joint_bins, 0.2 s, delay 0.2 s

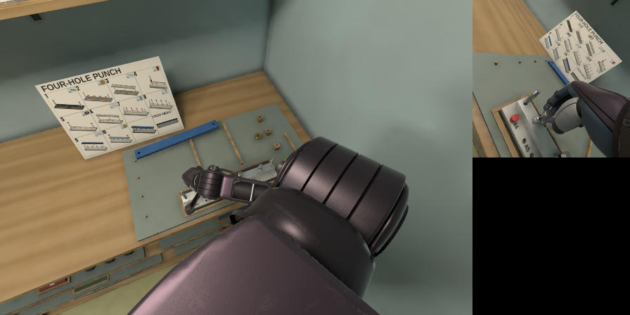R joints -11 27 -24 119 -3 -67 40, 366 -153 112, 0 0 -100, 100 -6 0, 9, tips 12 28 104, 20 50 105, 5 50 105, -8 35 49, -18 34 44. Torso joints 858. Base. Head -48 60. Camera 94 -52 762, 33 -37 -87, -75 -67 0

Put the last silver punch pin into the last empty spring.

128 127 127 125 127 130 128 0 128 128 128 128 128 128 128 128 128 128 128 128 128 128 128 128 128 128 128 128 128
